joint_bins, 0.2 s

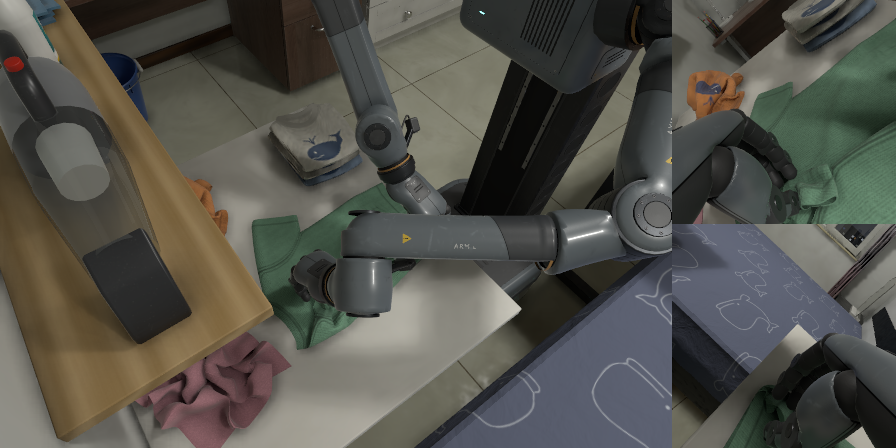R joints 102 30 -127 109 39 6 46, 394 118 769, -2 7 -100, -16 98 7, 21, tips 17 28 124, 25 66 125, 6 66 124, -14 66 121. L joints 51 43 -52 78 95 -64 -54, 616 114 765, -1 0 -100, -9 100 0, 12, tips 17 -34 123, 25 -62 125, 6 -62 124, -14 -61 121. Torso joints 580. Base. Camera 816 426 1496, -33 -47 -82, -82 58 0

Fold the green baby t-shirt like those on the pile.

132 127 125 129 129 128 130 58 128 128 128 128 128 128 128 128 128 128 128 128 128 128 128 128 128 128 128 59 128 132 128 128 126 128 128 127 128 128 127 128 128 128 128 128
